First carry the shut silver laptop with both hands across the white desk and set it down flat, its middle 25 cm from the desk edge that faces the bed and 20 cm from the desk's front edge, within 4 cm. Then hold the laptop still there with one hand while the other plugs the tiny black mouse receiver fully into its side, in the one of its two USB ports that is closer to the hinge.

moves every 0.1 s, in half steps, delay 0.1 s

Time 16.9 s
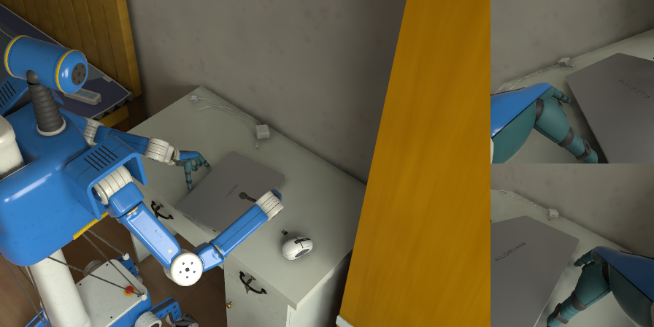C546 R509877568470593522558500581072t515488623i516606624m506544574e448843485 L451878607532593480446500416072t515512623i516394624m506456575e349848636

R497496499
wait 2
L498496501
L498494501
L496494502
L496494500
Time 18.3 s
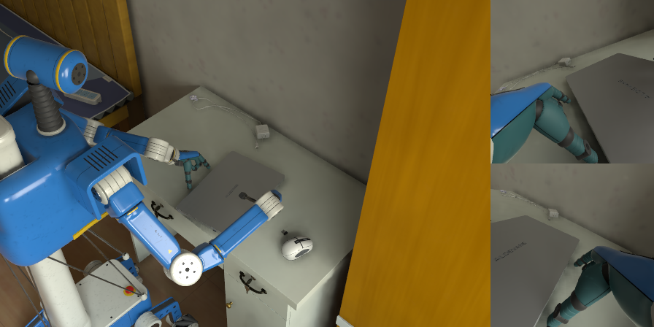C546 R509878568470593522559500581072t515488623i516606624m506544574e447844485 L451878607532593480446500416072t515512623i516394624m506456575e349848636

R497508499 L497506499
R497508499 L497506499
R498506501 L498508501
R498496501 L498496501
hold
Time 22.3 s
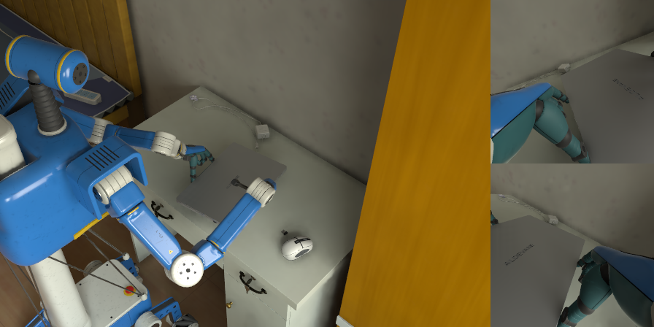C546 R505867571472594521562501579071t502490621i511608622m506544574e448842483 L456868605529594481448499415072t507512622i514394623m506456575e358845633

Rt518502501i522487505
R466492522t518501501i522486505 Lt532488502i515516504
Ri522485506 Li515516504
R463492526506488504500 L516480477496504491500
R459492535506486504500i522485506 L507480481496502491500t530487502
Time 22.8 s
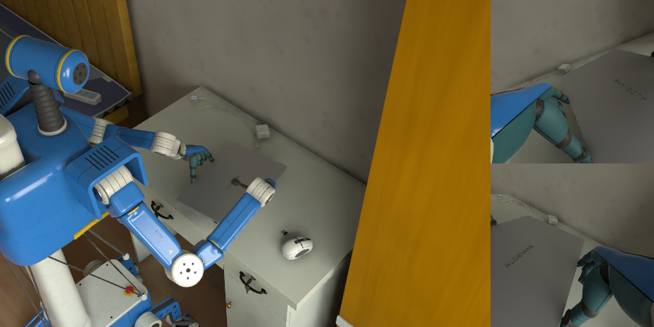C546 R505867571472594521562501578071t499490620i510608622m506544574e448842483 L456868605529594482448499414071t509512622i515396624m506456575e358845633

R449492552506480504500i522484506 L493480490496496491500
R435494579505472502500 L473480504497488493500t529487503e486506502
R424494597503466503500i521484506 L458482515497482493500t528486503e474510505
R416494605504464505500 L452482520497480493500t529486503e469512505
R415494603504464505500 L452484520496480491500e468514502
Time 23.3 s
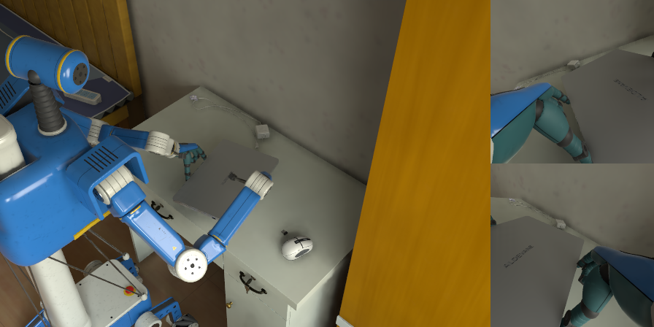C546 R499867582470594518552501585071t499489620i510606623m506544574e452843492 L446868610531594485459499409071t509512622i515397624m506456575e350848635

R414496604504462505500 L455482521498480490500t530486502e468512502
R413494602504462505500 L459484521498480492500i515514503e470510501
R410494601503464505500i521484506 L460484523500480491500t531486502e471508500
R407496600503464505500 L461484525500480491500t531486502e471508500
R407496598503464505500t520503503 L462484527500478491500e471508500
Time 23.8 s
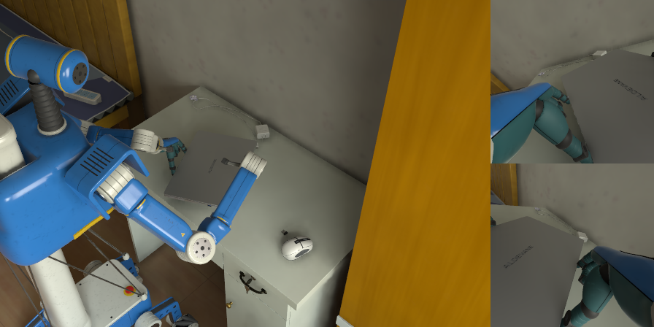C546 R488867603467594511534501594071t498489620i510606623m506544574e456843508 L430869619533594492479499402070t510512623i515397624m506456575e338852637

R405496599503462505500i521484505 L462484528500478491500e474506501
R404496597503462505500 L465484529500478491500e472504502
R401496596503462505500 L466484531500478491500e472504502
R398496593503462505500 L467484533502478490500
R397496592503462505500 L468486535502478490500i516514504
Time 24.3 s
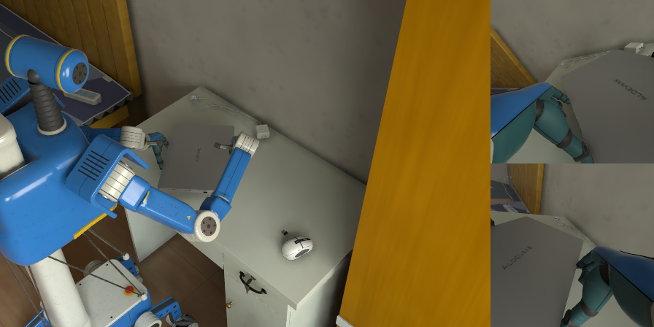C546 R475868625465594504513501599071t499488620i510604624m506544574e458842528 L416869628534594499500499400070t510512623i515397624m506456575e327853637

R396498590501462506500 L470488536502478490500
R401508581500464504500i521487504 L476498533502480490500
R412524563500470504500 L488514527503486492500e476500500
R428536540503476505500 L502524519503492492500t531485502e483500501
R442540518 L516526510
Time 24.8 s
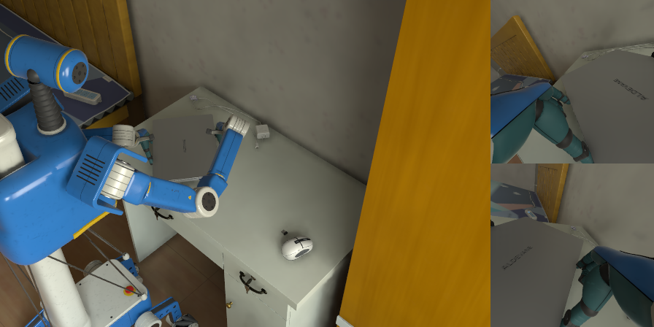C546 R463872643465594497495501600071t499488620i510604624m506544574e455838544 L404873636533594505518499402070t510512623i515398625m506456575e317854635

R451534503 L524520504i516514503
R456526496500488504500i521488504 L528512503
R456516496i521489504 L528504503
R457514498 L529506502i516514503
R462512500i522490503 L525508502
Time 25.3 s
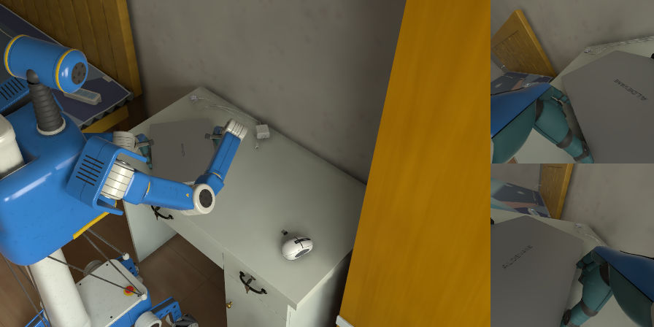C546 R462879645466594498493500600070t499489620i510604623m506544574e453839546 L402879636534594506519500402070t511512623i516397624m506456575e314855634

R471510500 L516506501
R483510501499488507500i522491503 L506506499
R495508504i522492503 L495502498i513515503
R504504505i520493502 L488498497i509514503
R508498503t511505502i516495501 L480492496t519487501i505513503e477492506
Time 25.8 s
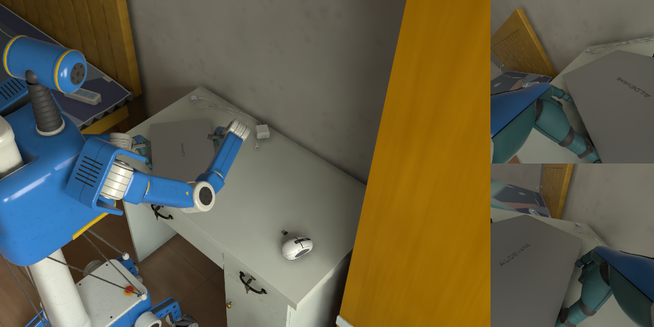C546 R465879646464593497492500600071t510487621i520603625m506544574e454837548 L400880636536593506518500402067t523510624i526399625m506456575e309855634

R509490500t505504501i512497500 L479486497t515490500i501510502
R508480498t504503500i508499499 L479478498t514496499i498504501
R506476499t500499501i504503498 L485478496t508500499i490489498
R502480499t496496501i501507497 L492484497t502504499i488485496
Rt496496500i498509496 L495492498t487509499i490487496
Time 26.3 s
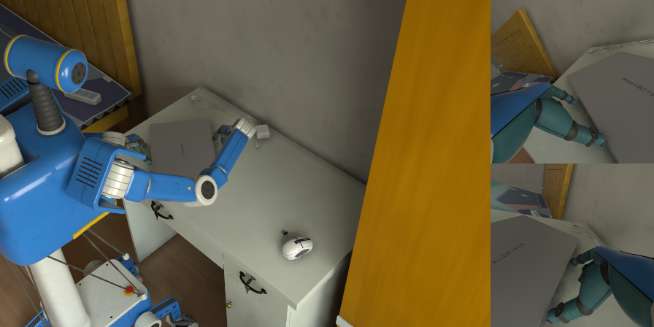C546 R468877646463593495489501599065t518491623i530597627m506544574e456834551 L396877635537593506517499401057t540501624i523404627m506456575e306853635

Rt501497500i497511496 Lt482510499
Rt500499500i491508497 Lt484508499
Ri490504498 Lt487504499
Ri491502499
Ri495502499
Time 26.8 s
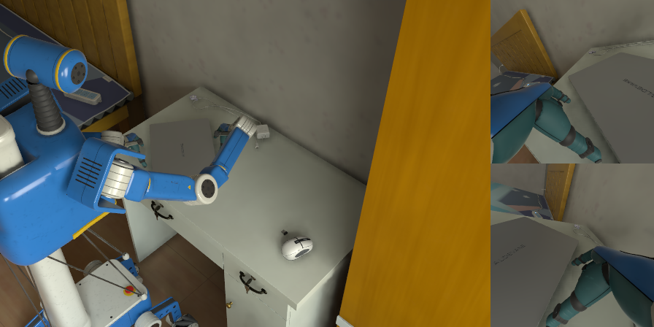C546 R468876646463593495488500599071t516488623i519603625m506544574e456834551 L395876635537593506518499402072t518512623i516394624m506456575e306853635

hold
R501498497 L501498497
R503498497
hold
hold
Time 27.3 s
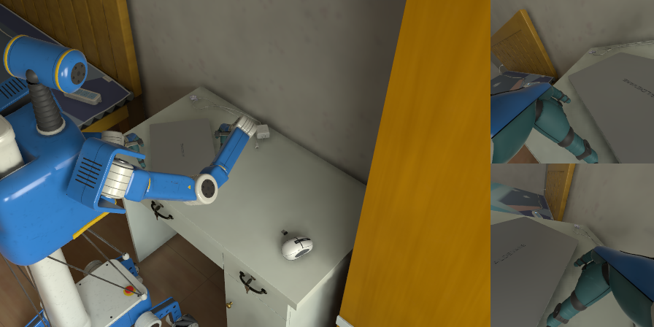C546 R468877646463593495488500599072t515488623i516606624m506544574e456834551 L395876635537593506518499402072t515512623i516394624m506456575e306853634

hold
R505472497t500510502i500490502 L502474499502502499500
R514450491503502497500t500511501i500489501 L505454502503506501500
R527440472508508488500t500513500i500487500 L518452509505516502500
R532452450513514476500t500510497i500488492 L528470518509528505500e516474543
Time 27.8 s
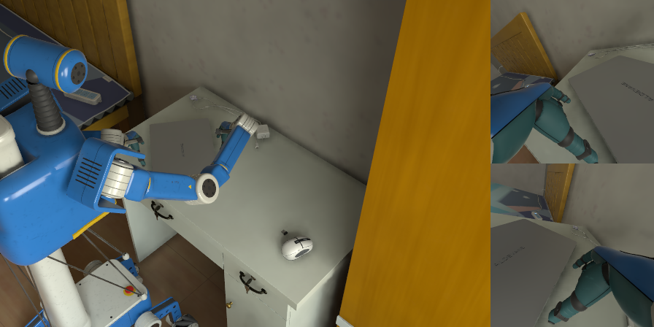C546 R470871645465593497489499599057t515498625i516595625m506544574e458833548 L396871635537593506515500401072t515512623i516394624m506456575e309852637

R533464434517518470500t500510492i500486485 L535484523513536505500
R528474432519520469500t500513483i500489484 L538492524513538505500
R526480433517520470500i501490490 L538496524513538505500
R527482435517518470500t500510490i501490496 L538498524511536506500
R529482434516518468500t501510496i501494499 L536496525511538504500
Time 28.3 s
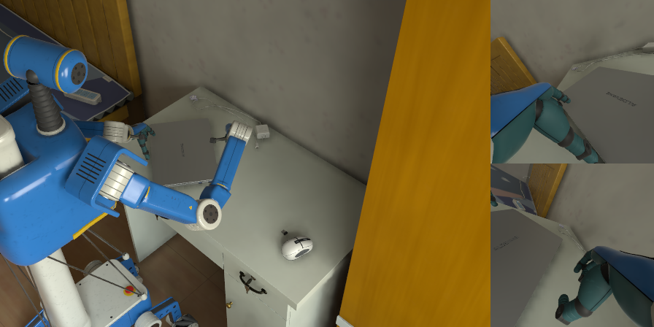C546 R479864631489598514503486599029t516516608i516575608m506544574e458841523 L405869641534594505485511402072t515512623i516394624m506456575e310845647

R528484432516520468500t501508499i501495500 L536496525508538503500e497460541
R532484426517522470500t500502500 L536496525508538503500e497456541
R537486417516522473500e462522412 L536498525506538504500
R545490407510526480500t500499500i500499500 L536498525506540504500
R551494400505528487500 L536496525504538505500
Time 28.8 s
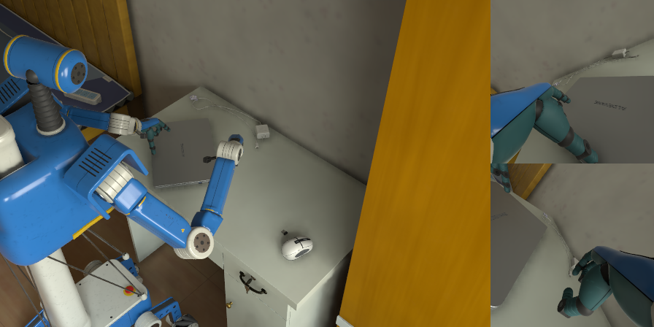C546 R488861613518595526515471594018t516523607i517568608m506544574e451847501 L414869648531595501454516413072t515512623i516394624m506456575e309835657

R556496397501528493500t500503499i500496499m500500499 L538496524504538505500
R557498394500528496500t501503500i500499500m500499500 L539496526503538503500
R555498395498528496500t500504499i500497499m500500499 L538498524503540503500
R555498395499528498500t501501500i500502500m500500501 L537496527502540504500
R556498397496528502500e477492451 L534496526497538503500e519448531
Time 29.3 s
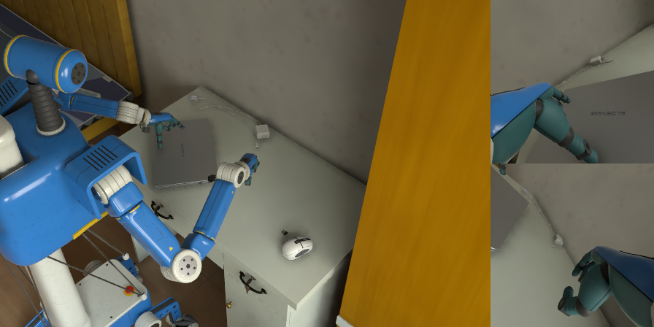C546 R503860587529593522535469588013t517526606i517566607m506543573e444845484 L424869654527596495427516433072t515512623i516394624m506456575e312825664

R556500397496528506500i500502501e483490459 L534498526493538503500
R557502399493528514500e496482467 L531500525488536503500
R559504398492528521500e508474470 L531498525484536503500
R559504400490526527500e520468477 L531498525482534504500
R558504405489526529500 L531498525482534504500
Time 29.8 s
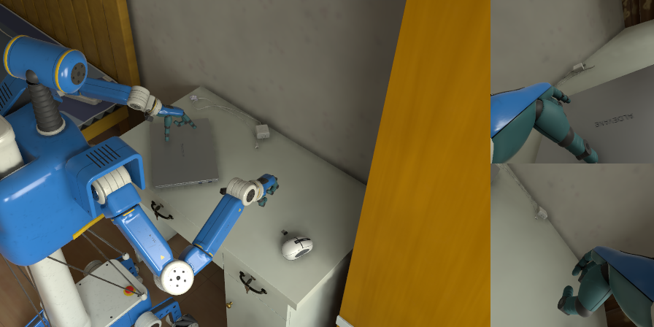C546 R517861562522597511558478578015t518526606i517568608m506543574e443840475 L432869659519596479410509458072t515512623i516394624m506456575e319812671

R550502417490522527500 L531500525482534504500
R541502431492518521500 L531500525482534504500
R530502446494514516500 L527502521482530504500
R521500459494512511500 L524506513486526502500
R511498477 L512516508492516502500
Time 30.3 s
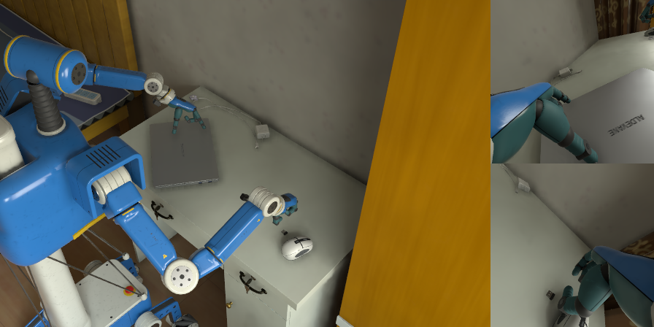C546 R527863544504600503573495569015t518526606i517568608m506543574e448835473 L440870665508592461401501483072t515512623i516394624m506456575e332810671

R502496490499502503500 L505524502496510502500
L498518501
L497508499
R498496501 L498500501
hold
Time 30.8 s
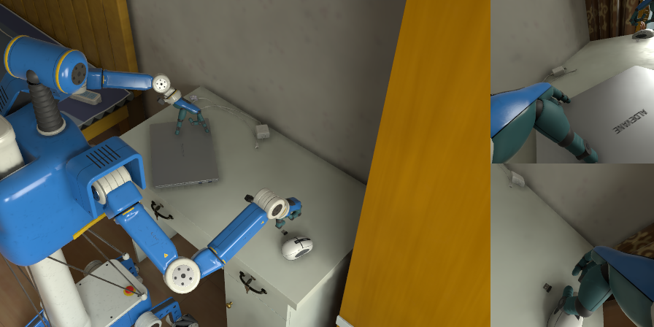C546 R528863542502600502574497567015t518526606i517568608m506543574e448834472 L441874666504591458401500490072t515512623i516394624m506456575e335813669

hold
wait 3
L496496500
R496496502
hold
hold
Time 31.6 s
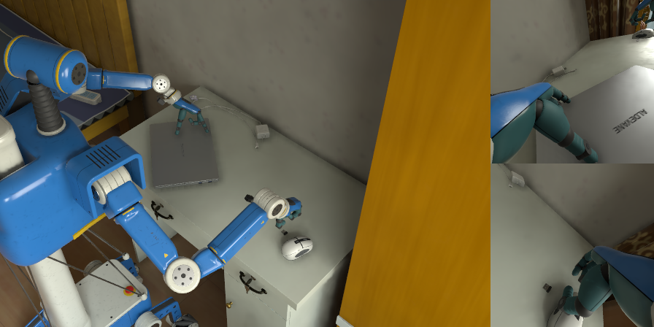C546 R528863542502600502574497567015t518526606i517568608m506543574e448834472 L441874666504591459401500490072t515512623i516394624m506456575e335813669

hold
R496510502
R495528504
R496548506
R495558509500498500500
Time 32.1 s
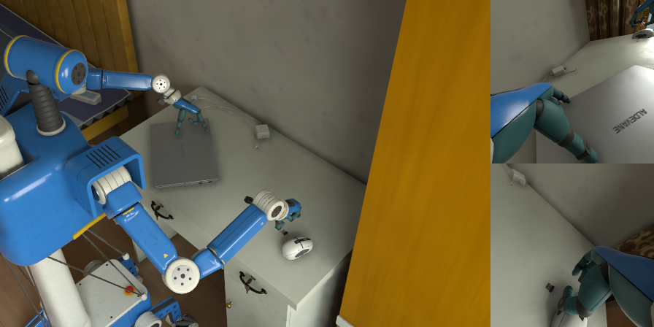C546 R528868543502600502574497567015t518526606i517568608m506543574e447836473 L441874666504591459401500489072t515512623i516394624m506456575e335813669

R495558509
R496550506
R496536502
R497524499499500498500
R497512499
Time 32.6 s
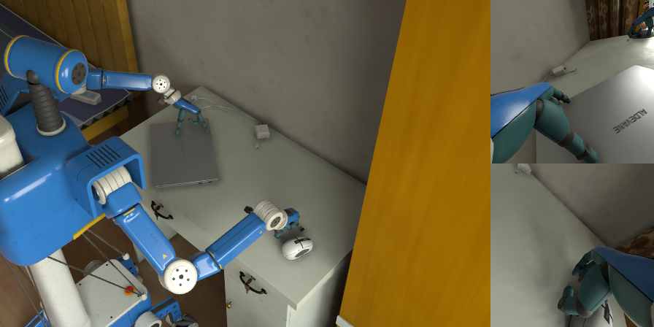C546 R527880544502600502573497568015t518526606i517568608m506543574e445840475 L441874666504591459401500489072t515512623i516394624m506456575e335813669

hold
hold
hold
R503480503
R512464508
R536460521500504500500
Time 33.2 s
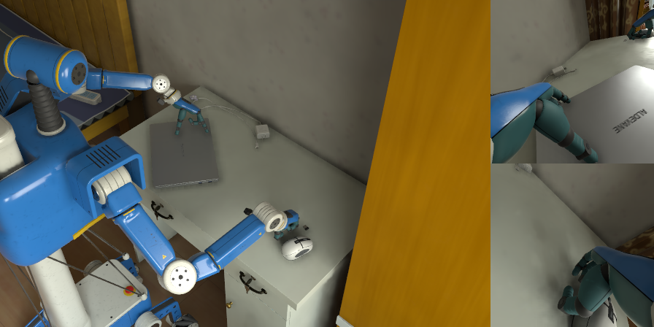C546 R528879544502600502573497568015t518526606i517568608m506543574e446839476 L441874666504591459401500489072t515512623i516394624m506456575e335813669

R554470530500506500500
R551482529
R533490520500502500500
R516494510500502500500
hold
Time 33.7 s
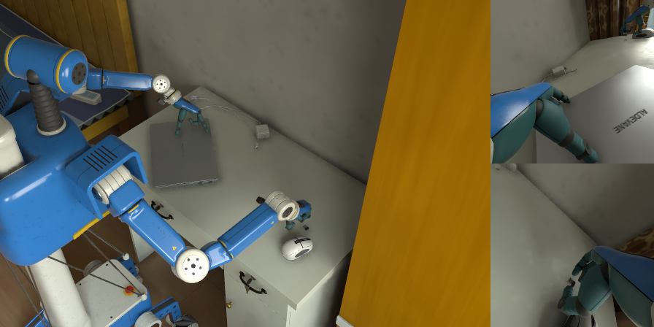C546 R538875550501600501575498566015t518526606i517568608m506543574e454837484 L441874666504591458401500490072t515512623i516394624m506456575e335813669

R500494500
hold
hold
R510498498500506500500
R524502495502514499500
R535514495502520499500
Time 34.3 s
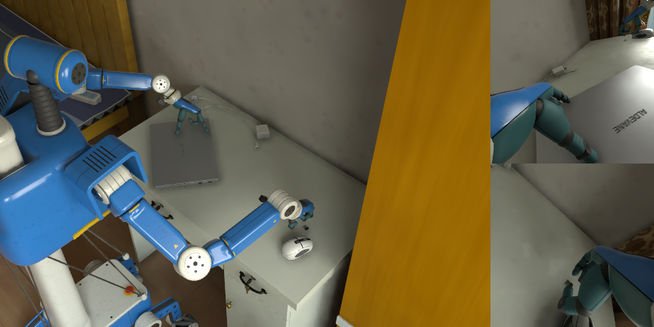C546 R541875550502600502578498562015t518526606i517568608m506543574e455837485 L441874666504591459401500489072t515512623i516394624m506456575e335813669

R537526494500520500500
R526528495499514498500
R510522498
R497512499
R497504499
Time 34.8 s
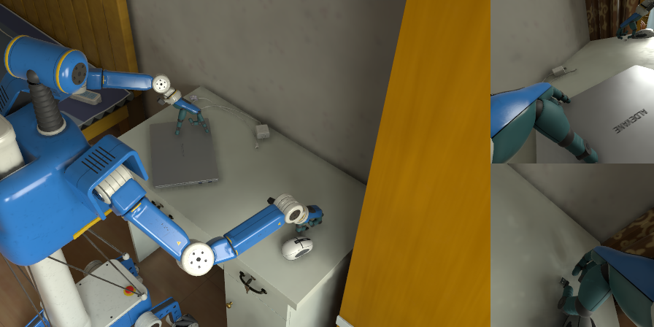C546 R546881549502600502584497555015t518526606i517568608m506543574e456838489 L441874666504591459401500489072t515512623i516394624m506456575e335813669

hold
hold
hold
hold
R495498498
R493500499498502501500
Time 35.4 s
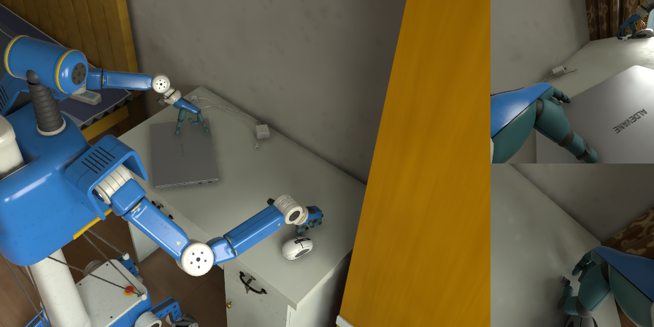C546 R546881549503600502584497555015t518526606i517568608m506543574e456838489 L441874666504591459401500489072t515512623i516394624m506456575e335813669

R495502498
R496504500
R497504499
R497504499
R498504501
